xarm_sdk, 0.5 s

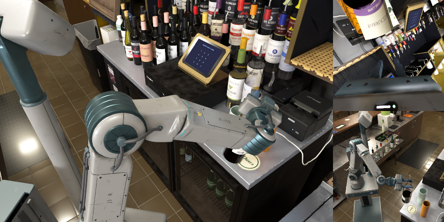R 443 468 341, 18 97 -18, -87 24 43, 33. Camera 294 -211 839, -18 75 -64, 98 19 -5
arm.set_servo_cartesian([442.7, 467.8, 341.2, 112.8, 62.5, -170.1])
arm.set_gripper_position(254)

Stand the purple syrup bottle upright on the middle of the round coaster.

arm.set_servo_cartesian([452.1, 484.1, 341.7, 143.9, 76.0, -140.1])
arm.set_gripper_position(157)
